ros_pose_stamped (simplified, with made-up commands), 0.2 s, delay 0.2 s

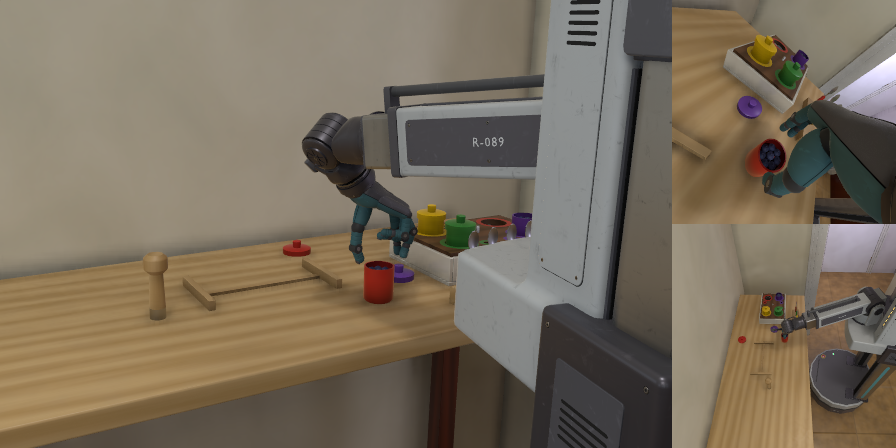R 538 140 86, 1 0 -100, 19 -98 0, 67, tips 15 7 122, 24 88 123, 6 88 123, -9 32 78, -18 32 70. Base. Camera -598 592 464, 92 -30 -26, -31 -95 2
pose: {position: {x: 0.5382, y: 0.1399, z: 0.0856}, orientation: {x: 0.996, y: 0.094, z: 0.004, w: 0.000}}
gripper: {position: 0.0665}
thumb: {thumb_x: 0.0151, thumb_y: 0.0066, thumb_z: 0.1221}
index: {index_x: 0.0242, index_y: 0.0881, index_z: 0.1229}
middle: {middle_x: 0.0063, middle_y: 0.0882, middle_z: 0.1227}
ring: {ring_x: -0.0088, ring_y: 0.0315, ring_z: 0.0783}
little: {little_x: -0.0185, little_y: 0.0323, little_z: 0.0702}
base: {forward: 0.0000, left: 0.0000, turn_left: 0.000}

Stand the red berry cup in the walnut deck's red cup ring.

pose: {position: {x: 0.5391, y: 0.1388, z: 0.0726}, orientation: {x: 0.996, y: 0.094, z: 0.003, w: 0.000}}
gripper: {position: 0.0667}
thumb: {thumb_x: 0.0151, thumb_y: 0.0075, thumb_z: 0.1221}
index: {index_x: 0.0241, index_y: 0.0871, index_z: 0.1229}
middle: {middle_x: 0.0063, middle_y: 0.0873, middle_z: 0.1227}
ring: {ring_x: -0.0088, ring_y: 0.0314, ring_z: 0.0780}
little: {little_x: -0.0179, little_y: 0.0317, little_z: 0.0701}
base: {forward: 0.0002, left: 0.0000, turn_left: 0.000}
